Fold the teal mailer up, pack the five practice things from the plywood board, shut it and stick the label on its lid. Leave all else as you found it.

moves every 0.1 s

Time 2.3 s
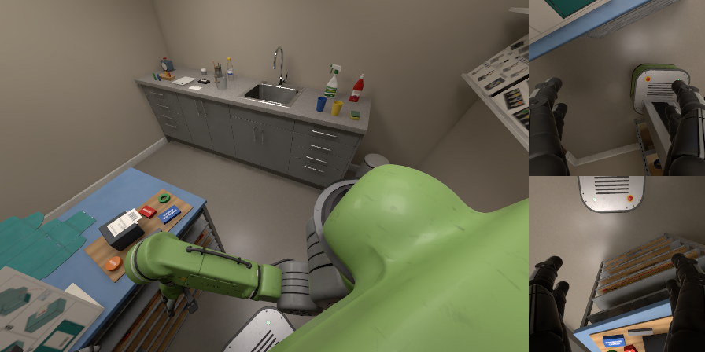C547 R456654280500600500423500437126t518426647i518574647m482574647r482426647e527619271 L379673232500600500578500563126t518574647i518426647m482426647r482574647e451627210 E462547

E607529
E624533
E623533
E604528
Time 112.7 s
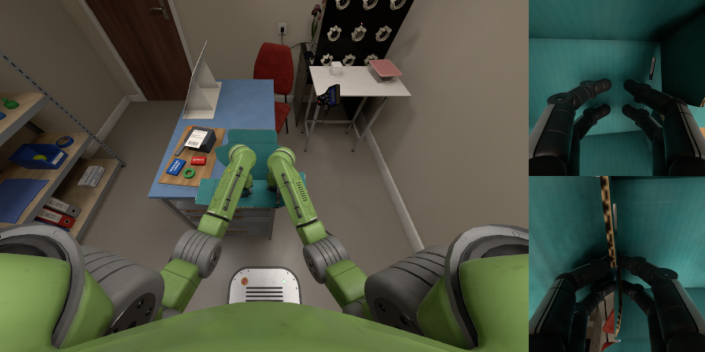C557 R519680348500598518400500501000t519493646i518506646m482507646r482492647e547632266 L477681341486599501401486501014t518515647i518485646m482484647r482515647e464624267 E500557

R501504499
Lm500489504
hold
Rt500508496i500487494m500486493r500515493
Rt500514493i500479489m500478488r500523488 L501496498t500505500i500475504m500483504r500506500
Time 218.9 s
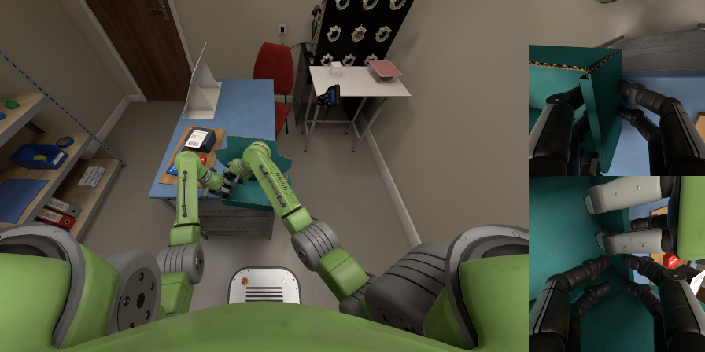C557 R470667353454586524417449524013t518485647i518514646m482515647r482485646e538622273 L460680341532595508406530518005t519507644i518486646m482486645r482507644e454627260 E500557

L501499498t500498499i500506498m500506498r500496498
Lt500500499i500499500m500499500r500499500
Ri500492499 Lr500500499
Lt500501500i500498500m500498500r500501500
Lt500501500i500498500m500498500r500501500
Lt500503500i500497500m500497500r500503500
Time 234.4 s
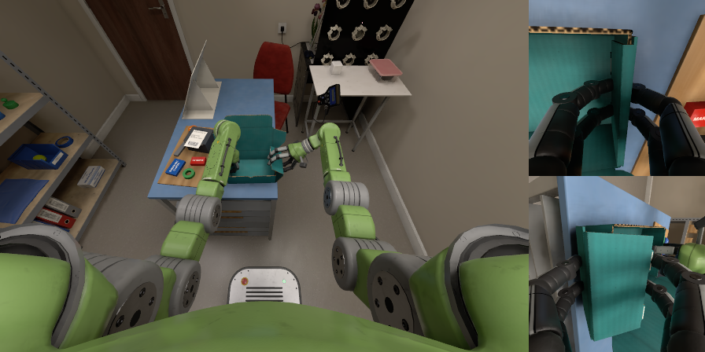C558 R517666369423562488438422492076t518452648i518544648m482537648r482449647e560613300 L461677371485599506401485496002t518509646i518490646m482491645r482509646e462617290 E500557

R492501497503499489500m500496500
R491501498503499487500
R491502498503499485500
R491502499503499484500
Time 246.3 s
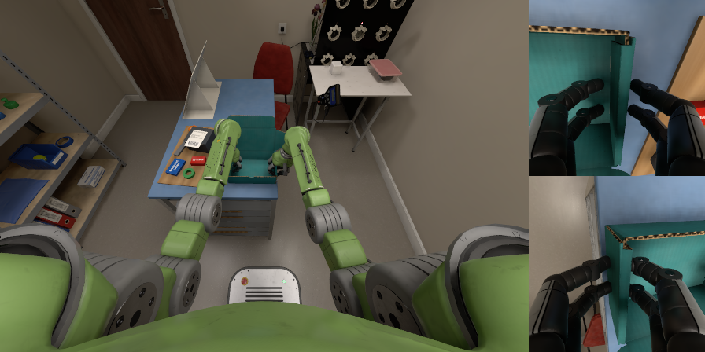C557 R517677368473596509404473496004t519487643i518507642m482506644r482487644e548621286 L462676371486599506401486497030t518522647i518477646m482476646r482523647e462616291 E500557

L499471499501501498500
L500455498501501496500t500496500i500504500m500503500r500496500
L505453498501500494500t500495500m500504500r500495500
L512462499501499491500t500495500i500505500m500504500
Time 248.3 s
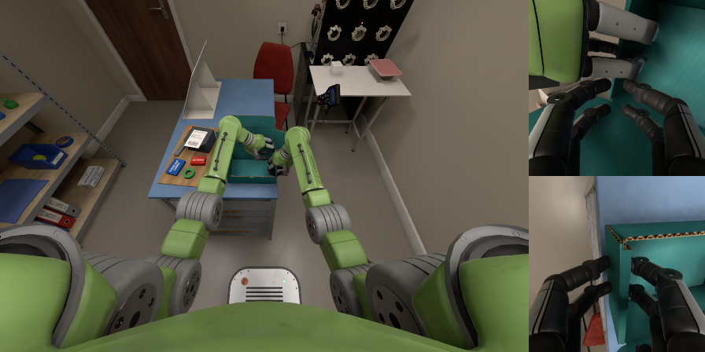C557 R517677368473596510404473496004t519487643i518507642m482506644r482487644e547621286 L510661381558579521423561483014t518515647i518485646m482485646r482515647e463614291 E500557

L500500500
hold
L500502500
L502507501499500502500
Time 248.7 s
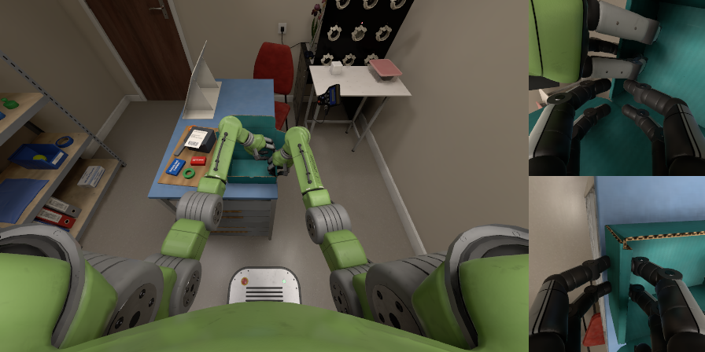C557 R517677368473596510404473496004t519487643i518507642m482506644r482487644e548621286 L510661381558579521423562483014t518515647i518485646m482485646r482515647e463614291 E500557

L502510501499500503500
L502510501
L500510500
L499508500
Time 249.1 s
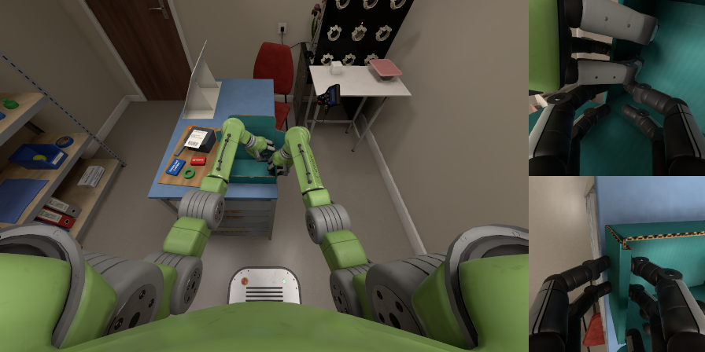C557 R517677368473596510404473496004t519487643i518507642m482506644r482487644e547621286 L511665382556580520421559483014t518515647i518485646m482485646r482515647e464615293 E500557

L498508499
L499507499
L498509499
L498510500
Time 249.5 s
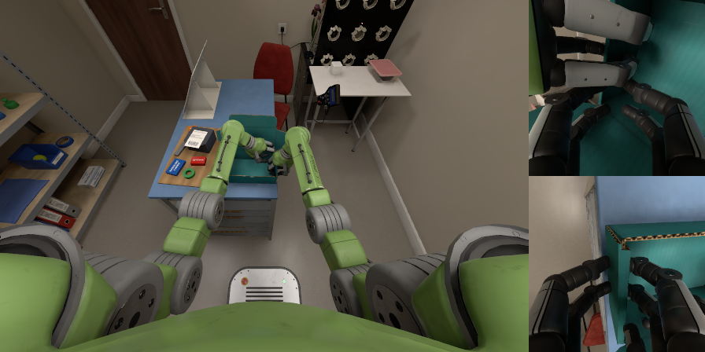C557 R517677368473596510404473496004t519487643i518507642m482506644r482487644e548621286 L510667382557580521422560483018t518515647i518482647m482485646r482515647e464615293 E500557

L498511500i500504500
Li500507500
hold
Li500510499
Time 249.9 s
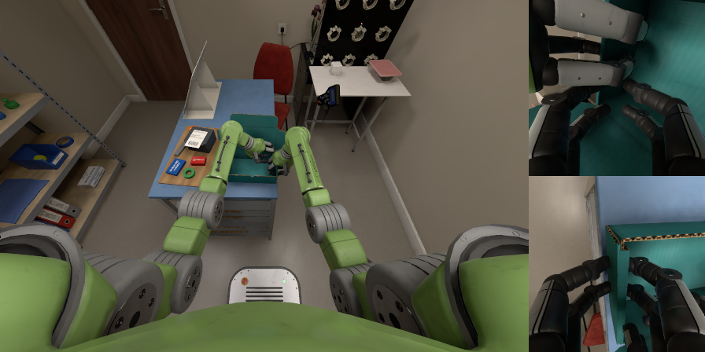C557 R517677369473596510404473496004t519487643i518506642m482506644r482486644e548621287 L510668382558579520422561483021t518515647i518478647m482485646r482515647e463616294 E500557

Li500512498
R499506498t500510497i500480489m500477485r500520491 Li500513498
Rt500507498i500483491m500481488r500516493 Li500514498
R499507498t500505499i500486493m500483490r500513494 Li500515497
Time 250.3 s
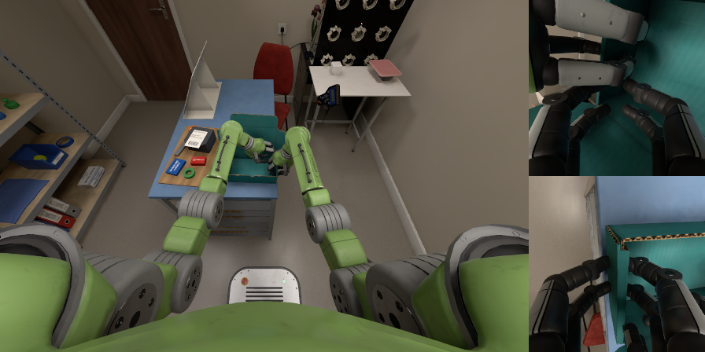C557 R517677369473596510404473496004t518486644i518507642m482506644r482486644e548621287 L510668382558579520422561483020t518515647i518479648m482485646r482515647e463616294 E500557

R499508498t500504499i500487494m500485491r501512495 Li500516497
R500510498t500503500i501488495m500486492r501511496 Li500516496
R500511498t500503500i501489495m500487492r501509497 Li500516496
R500511498t500503500i501490496 Li500516496
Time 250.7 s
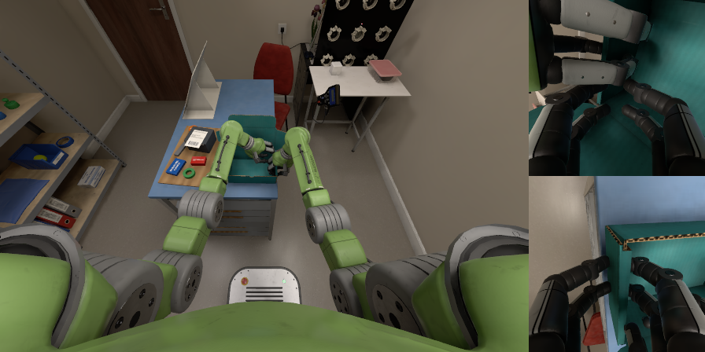C557 R517678369473596510404473496005t518486644i518507643m482507644r482486644e548621287 L510668383558579521423561483017t518515647i518482647m482485646r482515647e464616294 E500557

R500512498t500503500i501489495m501487493r501507498 Li500516496
R500513498 Li500516496
Rm501488493r501505499
R501512498t500505497i500492497m500491496r500508498
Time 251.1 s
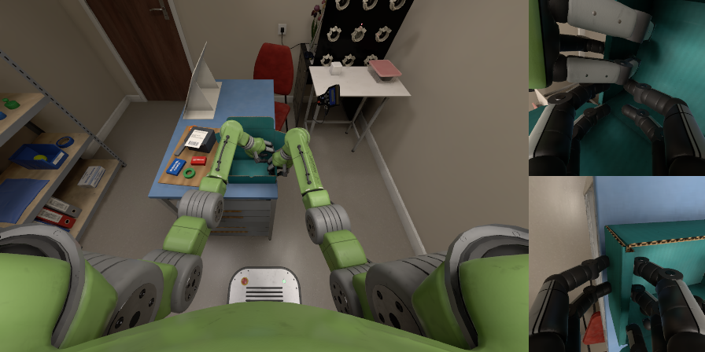C557 R517678369472595511404473496006t518485645i518507643m482507643r482486643e548622287 L510667383558579521423561483015t518515647i518485647m482485646r482515647e463615294 E500557

hold
Rt500505498r500507499
hold
Li500513495
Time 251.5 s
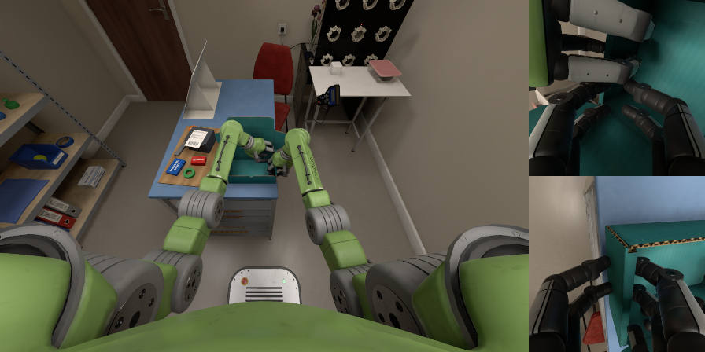C557 R517678369472595511404473496006t518486644i518508643m482508644r482487642e548622287 L510667383558579521423561483014t518515647i518486647m482485646r482515647e463615294 E500557

hold
R500509498t500512494i500478488m500477487r500518492
R500506498t500522488i500466476m500464475r500532482
R500503498t500524487i500464473m500462472r500533480
R500500498t500522488i500466475m500464474r500532481 Li500507498
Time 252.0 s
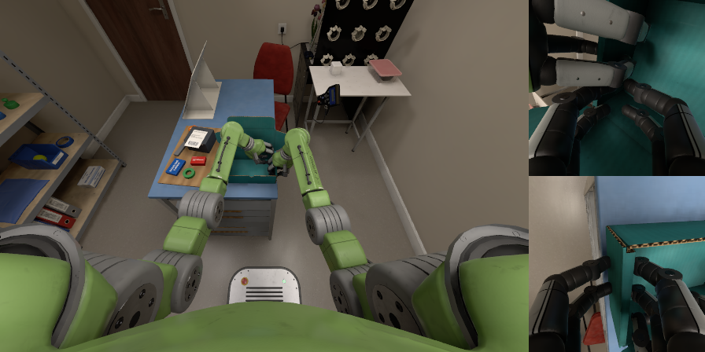C557 R517678368473596511404473496003t518487643i518507643m482507643r482488642e548622286 L510670382557580520422560482004t518515647i518495643m482485646r482515647e464616293 E500557

R500499498t500511495i500482491m500482490r500517493 Li500493503
Rt500500499i500501500m500501500r500501500 Li500489504
Rt500499500i500501500m500502500r500499500 L500495498i500490503
Ri500501500 L500490499
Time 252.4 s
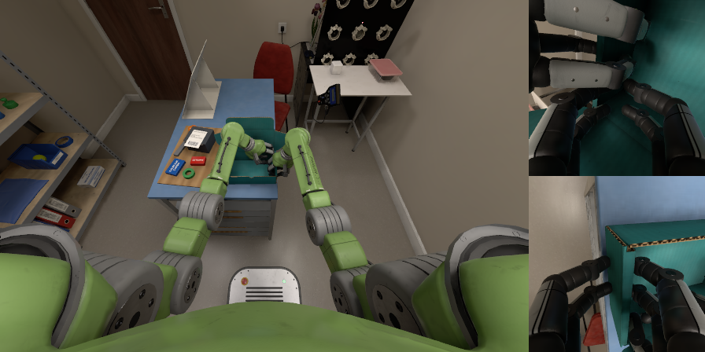C558 R517678367473596510404473496008t518486643i518509644m482509644r482487642e548622284 L510669381556580521421559483010t518515647i518489646m482485646r482515647e464616292 E500557

L500485500i500496501
L498483500
Rr500501500 L498486500
Ri500498499m500498500
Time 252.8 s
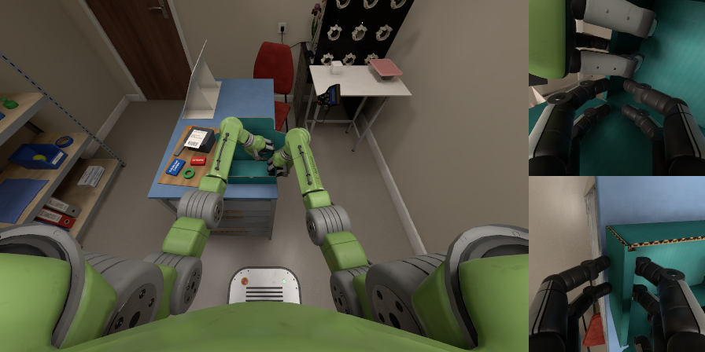C558 R517678367472596510404473496008t518485644i518510644m482510644r482486642e548622285 L509664382556580521421559483014t518515647i518485647m482485646r482515647e463614292 E500557

Rt500501499
hold
Rm500497499
Ri500498499r500502500
Ri500497499
Rt500502500
R500501499
hold
Rt500502499i500497498m500497498r500502500
R500500499
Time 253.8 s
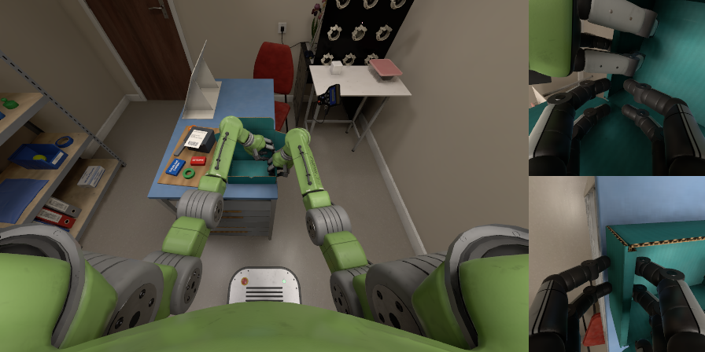C557 R517678367472596510404473496007t518486643i518509643m482509644r482486642e548622285 L509663382556580521421559483014t518515647i518485647m482485646r482515647e464614292 E500557

Rm500496498 L497499498500501501500t500503500i500496500m500496500r500504500
Ri500496498 L485495495499502504500t500505500i500495500m500495500r500505500
L473492492498503507500r500505500
L468490488498503509500
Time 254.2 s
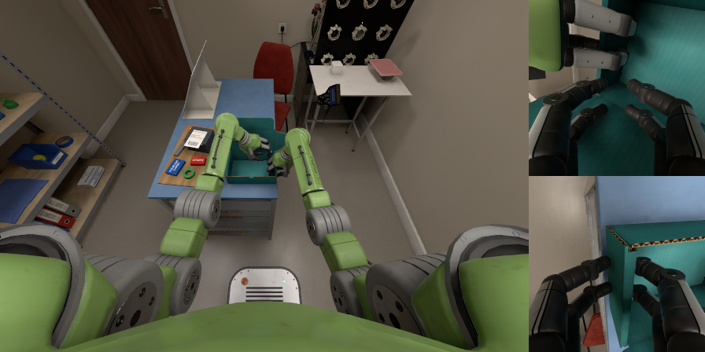C558 R517678367472596510404473496007t518486643i518509643m482509644r482486643e548622285 L502661380551584518417554484023t518520647i518481647m482481646r482519647e462613292 E500557

R500500499t500498500i500499499m500499499r500499500 L468491485498503511500
Rt500488501i500513501m500513501r500488502 L470490483497504511500
Rt500483502i500519502m500519502r500483503 L473491483497504510500
Rt500487502i500520502m500520502r500483503 L483495488498502507500
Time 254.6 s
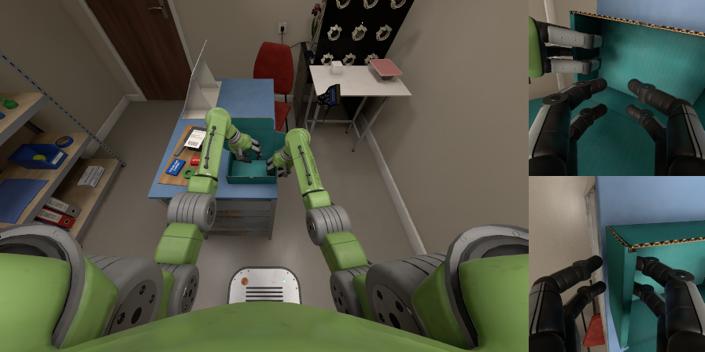C558 R517678367472596510404473496033t518473645i518522644m482522645r482475645e548622285 L490658373540591513410542487024t518520647i518480647m482480646r482520647e460611289 E500557

Rt500495502i500511502m500511502r500492502
Rm500504501r500499501
Rt500501501
L500499499
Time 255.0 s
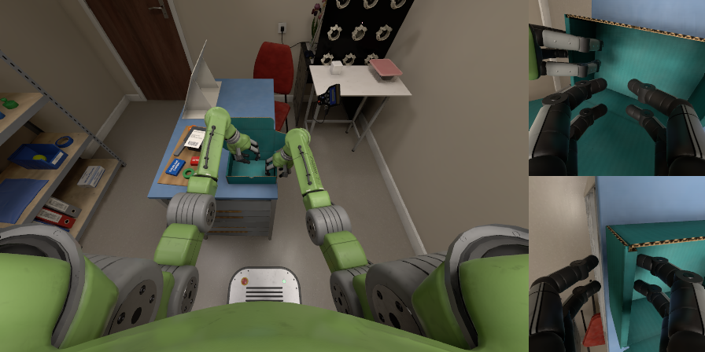C558 R517678367472596510404473496043t518471646i518530646m482529646r482471646e548622285 L490658373539591512409540486024t518520647i518480647m482480646r482520647e460610288 E500557

hold
R500496499 L495498498t500503500i500496500m500496500r500503500
R502483499 L476493495499497502500t500509500i500491500m500491500r500509500e493502497
R503469499500500499500e500491504 L456488492499493505500t500514500i500486500m500486500r500514500e487500494
R506459498499500498500e500488506 L446487490498491506500t500516500i500484500m500484500r500516500e485498493
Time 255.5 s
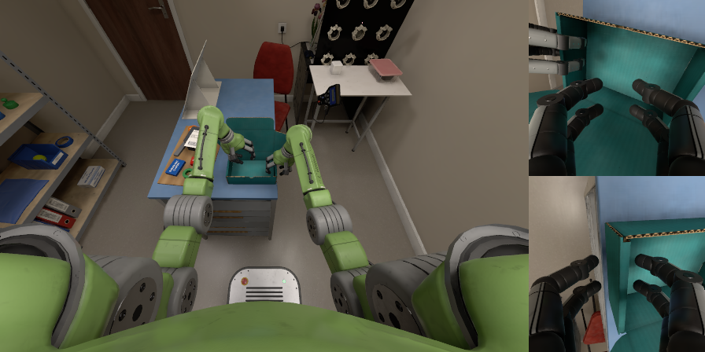C558 R518673367473596510404473496042t518471646i518530646m482529646r482471646e548620284 L481656371535593513409537482040t518528647i518473647m482473647r482527647e457611286 E500557

R509458496498500497500t500499500m500501500r500499500 L443490489498491506500
R518463493498500496500 L442493491498492506500
R528472489498500495500 L442495492498492506500
R538482483497500494500 L443496493498491506500
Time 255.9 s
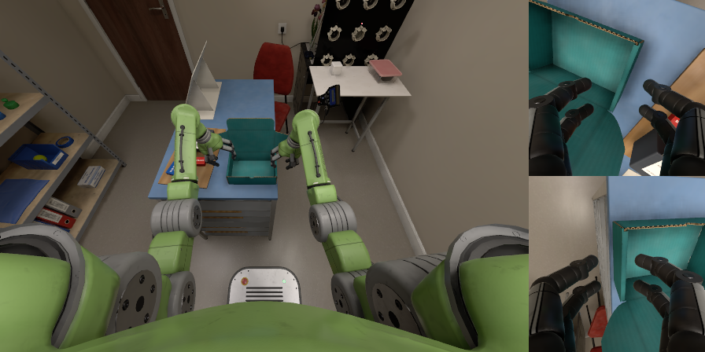C557 R525658365478597509403478497043t518470646i518530646m482530646r482470646e550615285 L458654368527595515409530470061t518539647i518462647m482461646r482538647e451610284 E500557

R545490479497500494500 L443497493498491506500
R549494477497500493500 L443498495498491506500
R550496477497500493500 L443498498498491506500
R550496476497500493500 L442499500498491507500
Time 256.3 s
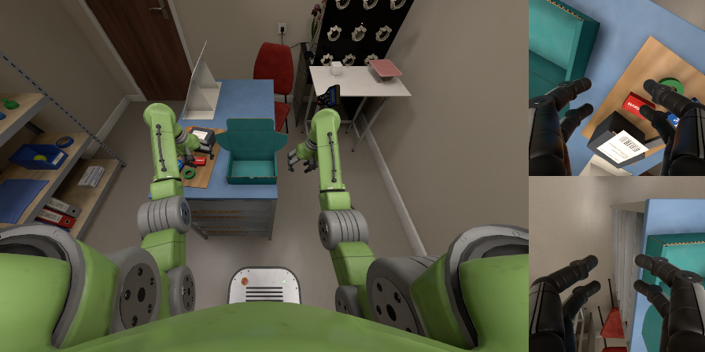C557 R544655357486599506401486497043t518470646i518530646m482530646r482470646e554614279 L434653366518597515412522458062t518539647i518461647m482461646r482539647e444608284 E500557

R550497476497500494500 L442499501498492507500
R549498476497500494500 L443500501498492507500
R549499475496500493500 L443499502499491506500
R549500474496501493500 L443499502499491506500
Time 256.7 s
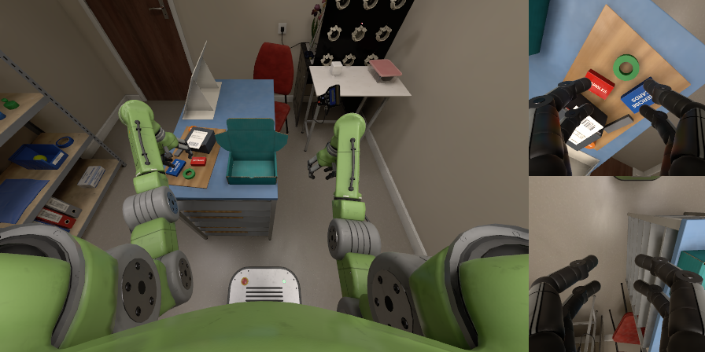C557 R564654348494600503400494498043t518470646i518530646m482530646r482470646e559614272 L410653366508599513416514447062t518539647i518461647m482461646r482539647e436606289 E500557

R546500476497501494500 L442499502499491507500
R529500484498500496500 L443499502499491507500
L443499502499491507500
Re500499502 L443500502499491507500e474491515
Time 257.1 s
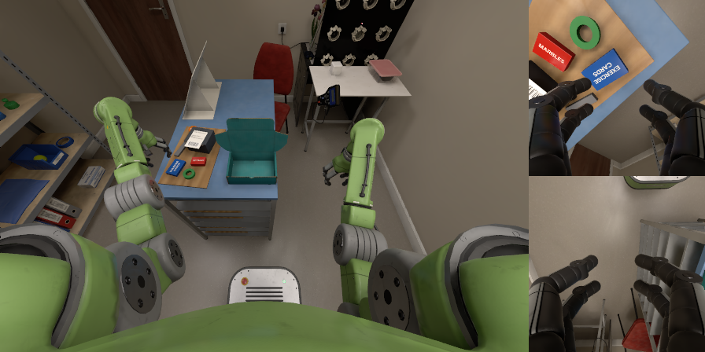C557 R576654342500600500400500498043t518470646i518530646m482530646r482470646e561614269 L386653367499599511423506437062t518539647i518461647m482461646r482539647e425601295 E500557

L448500502499492506500
L468499501499495504500
L489497500
L501498499501500502500
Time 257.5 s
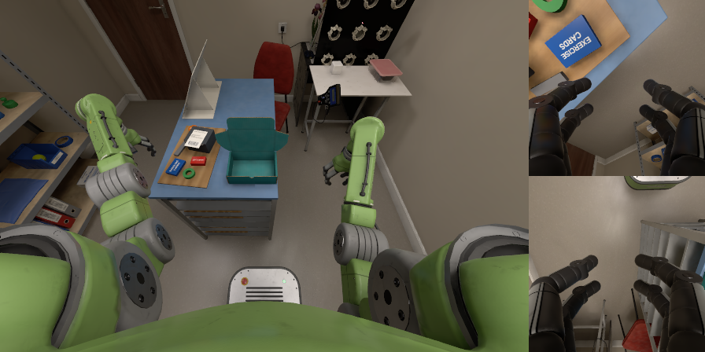C558 R577653341500600500400500498043t518470646i518530646m482530646r482470646e562613269 L372653367493599508428501431062t518539647i518461647m482461646r482539647e419597298 E500557

hold
hold
hold
hold
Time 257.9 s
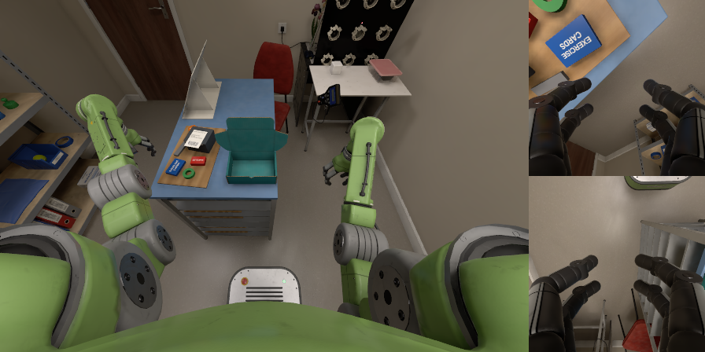C557 R576653342500600500400500498043t518470646i518530646m482530646r482470646e561613269 L371652368492599509427500431062t518539647i518461647m482461646r482539647e419598298 E500557

L501500500
hold
hold
hold
B501503496
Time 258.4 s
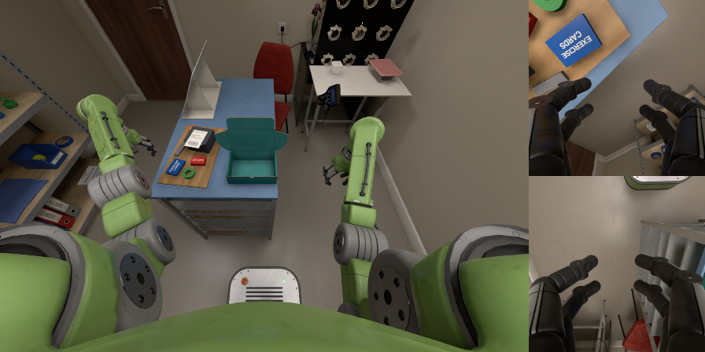C557 R577653341500600500400500498043t518470646i518530646m482530646r482470646e561613269 L371652368492599509427500431062t518539647i518461647m482461646r482539647e419598298 E500557

B503511487
B506523473
B509534460
B512544448
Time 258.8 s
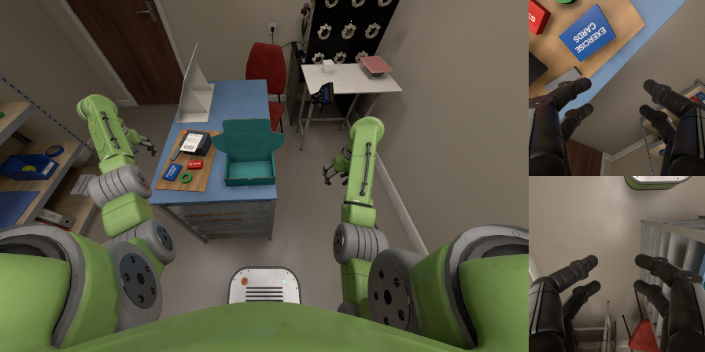C557 R576653342500600500400500498043t518470646i518530646m482530646r482470646e559613270 L371652368491599509427500431062t518539647i518461647m482461646r482539647e417598299 E500557

B515551440
B517557433
B518559430
B518559429
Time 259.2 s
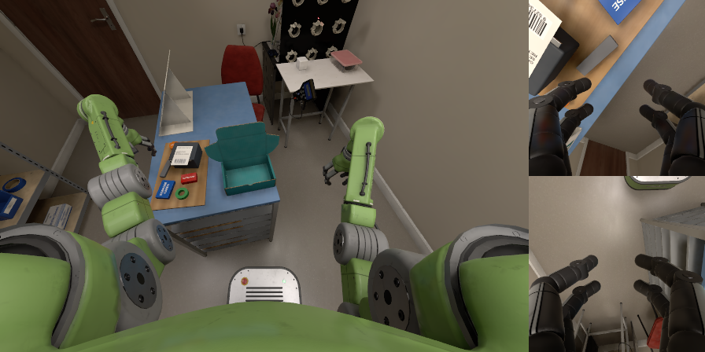C557 R577653342500600500400500498043t518470646i518530646m482530646r482470646e562613270 L372653368492599509427501431062t518539647i518461647m482461646r482539647e420598299 E500557

B517556433
B515551438
B513544446
B510535457
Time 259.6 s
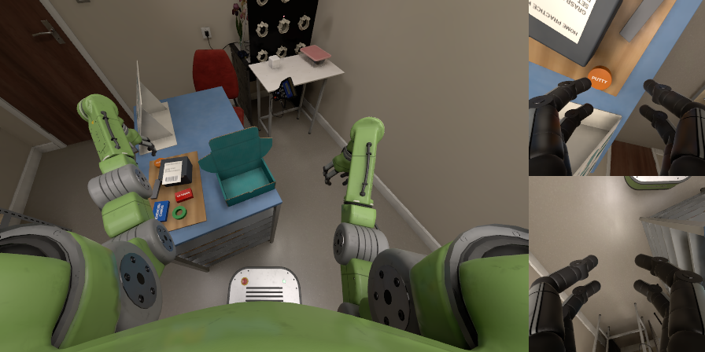C558 R577653341500600500400500498043t518470646i518530646m482530646r482470646e563613269 L372653368492599509427501431062t518539647i518461647m482461646r482539647e421598298 E500557

B507525470
B503514485
R503500498
hold
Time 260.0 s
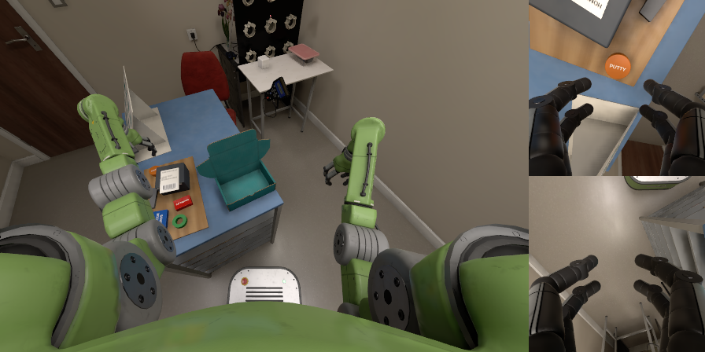C558 R578653341500600500400500498043t518470646i518530646m482530646r482470646e563613268 L372653368492599509427500431062t518539647i518461647m482461646r482539647e421598297 E500557

hold
hold
hold
hold
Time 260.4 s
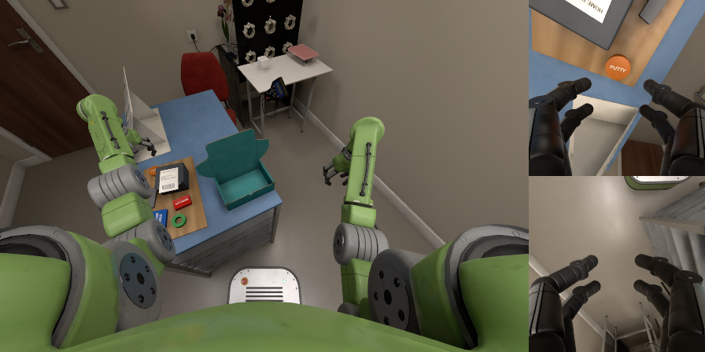C557 R576653342500600500400500498043t518470646i518530646m482530646r482470646e561613269 L371652368492599509427500431062t518539647i518461647m482461646r482539647e419598298 E500557

hold
hold
hold
L501520498
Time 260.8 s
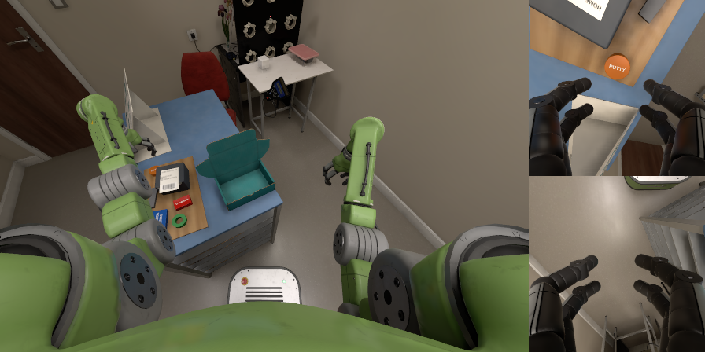C557 R577653341500600500400500498043t518470646i518530646m482530646r482470646e561613269 L372653368492599509427500431062t518539647i518461647m482461646r482539647e419598298 E500557

L500541499500501501500
L500552499
L500546500
L501540499
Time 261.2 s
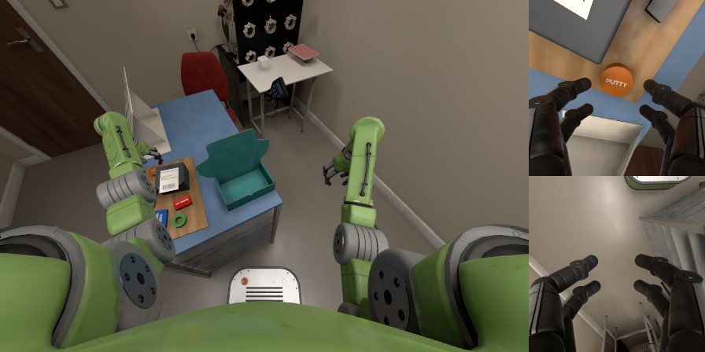C558 R577653341500600500400500498043t518470646i518530646m482530646r482470646e561613269 L371671368492599508427500432062t518539647i518461647m482461646r482539647e419604298 E500557

L501530499
L501517499
hold
hold
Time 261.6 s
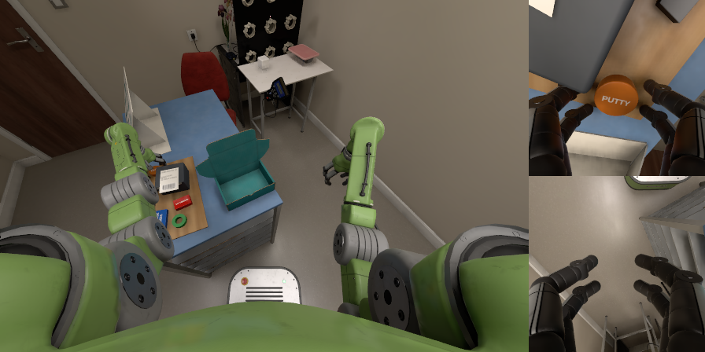C557 R577653341500600500400500498043t518470646i518530646m482530646r482470646e561613269 L371679368492599509427500432062t518539647i518461647m482461646r482539647e419607298 E500557

Lt500497500i500503500m500503500r500497500
Lt500492500i500508500m500508500r500492500
Lt500488500i500512500m500512500r500488500
Lt500488500i500512500m500512500r500488500
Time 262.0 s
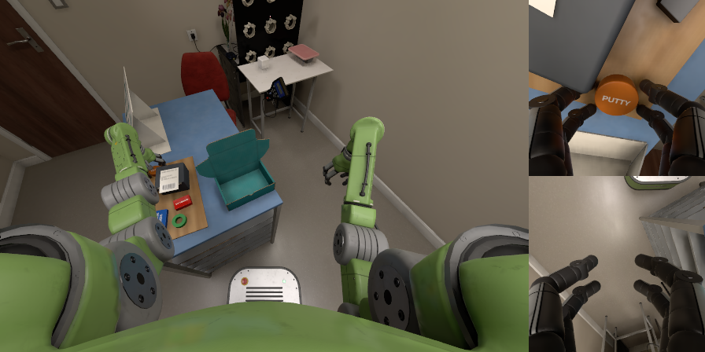C557 R577653341500600500400500498043t518470646i518530646m482530646r482470646e561613269 L371679368491599509427500432049t518532647i518468647m482467647r482532647e419607298 E500557

Lt500488500i500512500m500512500r500488500
Lt500500499i500500499m500512500r500489500
Lt500494498i500510497m500507498r500493498
Lt500489496i500518494m500514495r500487495
